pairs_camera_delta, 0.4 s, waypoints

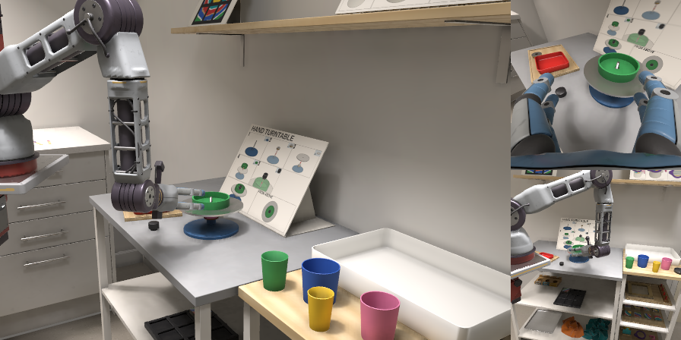R -216 80 1343, 21 9 97, 98 1 -21, 125, tips 19 -70 147, 18 71 147, -18 70 147, -18 -71 147. Base. Camera 523, 1 -97 -24

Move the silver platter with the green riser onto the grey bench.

position x=+9 y=+41 z=+15 rotation rx=+17.7 ry=+24.5 rz=+1.1 grip=+1 thumb thumb_x=+0 thumb_y=-5 thumb_z=+0 index index_x=+0 index_y=+2 index_z=+0 middle middle_x=+0 middle_y=+3 middle_z=+0 ring ring_x=+0 ring_y=-3 ring_z=+0
